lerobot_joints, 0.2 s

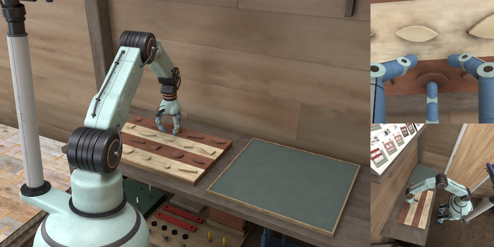R joints -13 46 80 -2 47 -41, 565 140 50, 1 0 -100, 56 83 1, 50, tips 0 -33 147, 29 17 146, -28 16 146. Torso joints 286. Base. Camera -700 -723 904, 75 47 -48, 52 -86 -3
{"j1.pos": -13.4, "j2.pos": 45.9, "j3.pos": 79.7, "j4.pos": -2.1, "j5.pos": 46.9, "j6.pos": -41.2, "grip.pos": 35, "thumb_x.pos": 0.0, "thumb_y.pos": -33.0, "thumb_z.pos": 146.5, "index_x.pos": 29.0, "index_y.pos": 16.7, "index_z.pos": 146.4, "middle_x.pos": -28.0, "middle_y.pos": 15.9, "middle_z.pos": 145.5, "t1.pos": 285.8, "forward.pos": 0.0, "left.pos": 0.0, "turn_left.pos": 0.0}

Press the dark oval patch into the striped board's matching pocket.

{"j1.pos": -13.3, "j2.pos": 44.0, "j3.pos": 80.4, "j4.pos": -2.2, "j5.pos": 48.4, "j6.pos": -40.9, "grip.pos": 57, "thumb_x.pos": 0.0, "thumb_y.pos": -51.5, "thumb_z.pos": 146.5, "index_x.pos": 44.5, "index_y.pos": 25.7, "index_z.pos": 146.4, "middle_x.pos": -48.5, "middle_y.pos": 27.9, "middle_z.pos": 146.0, "t1.pos": 285.7, "forward.pos": 0.0, "left.pos": 0.0, "turn_left.pos": 0.0}
